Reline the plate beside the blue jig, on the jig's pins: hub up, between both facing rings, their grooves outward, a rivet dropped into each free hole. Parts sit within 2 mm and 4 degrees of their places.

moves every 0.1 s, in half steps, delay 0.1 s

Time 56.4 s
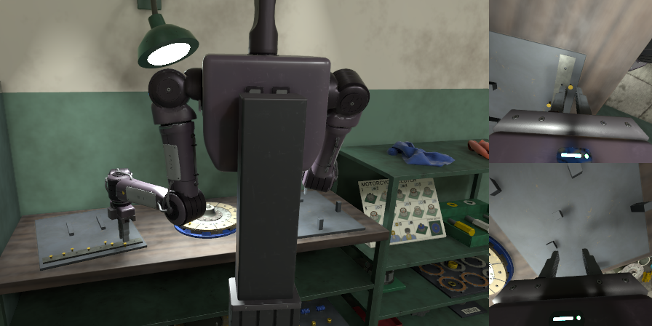C517 R558644626500600500600500496045e560596542 L401662555500600500561500420019e463603492

L501522498
L501520498
L503512499
hold
L501498498
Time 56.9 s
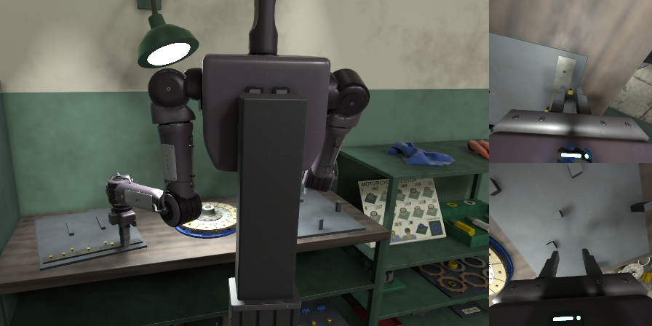C517 R558644626500600500600500496045e560596542 L401668555500600500561500420019e460603490

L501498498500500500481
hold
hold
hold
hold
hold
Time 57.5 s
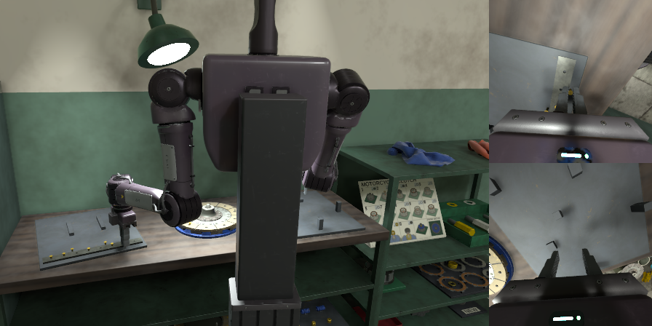C517 R558644626500600500600500496045e560596542 L401668555500600500561500420008e460603490

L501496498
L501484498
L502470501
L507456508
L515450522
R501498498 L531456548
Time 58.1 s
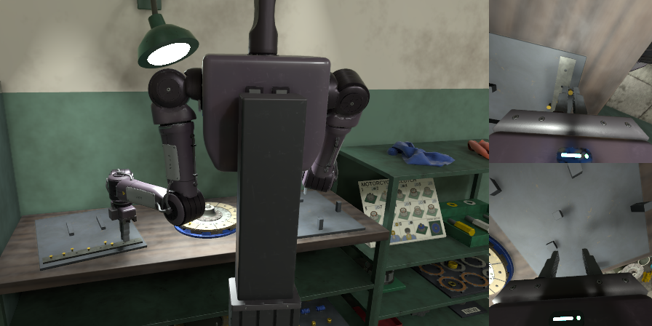C517 R558644626500600500600500496045e560596542 L402662556500600500561500421009e463603493

L547470573
L553484588
L555494591
L556498594503500499500
L558498595
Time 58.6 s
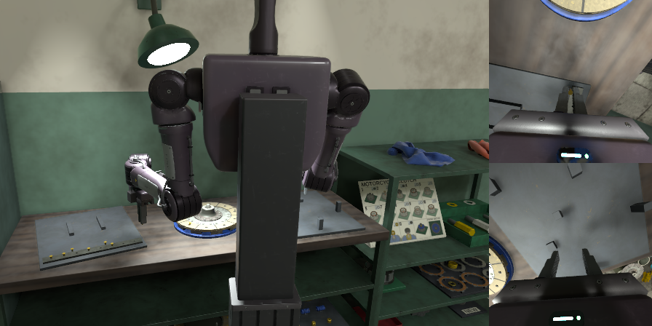C517 R558644626500600500600500496045e560596542 L413655576500600499561499420008e459603500

L559496593
L557496592
L555498591
L553498588
L550500580
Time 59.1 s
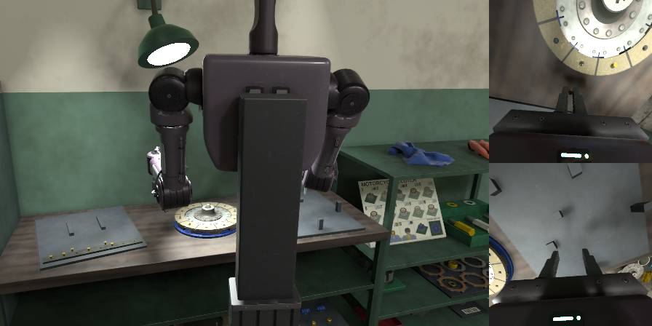C517 R558644626500600500600500496045e560596542 L430655605500600500561500421008e450600519

L543504571
L534510555
L523516537
L513518518
L505514503
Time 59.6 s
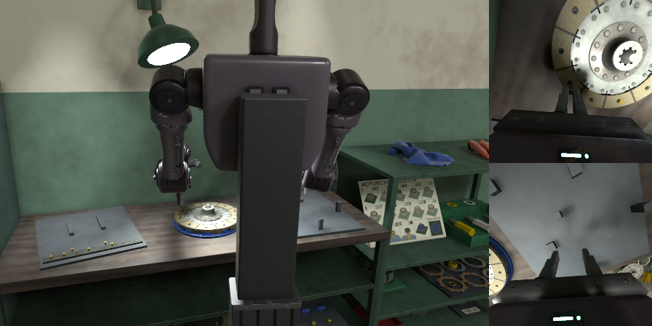C517 R558644626500600500600500496045e560596541 L440658621500600500561500421008e448595531

L502508496
hold
hold
hold
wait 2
L501506498
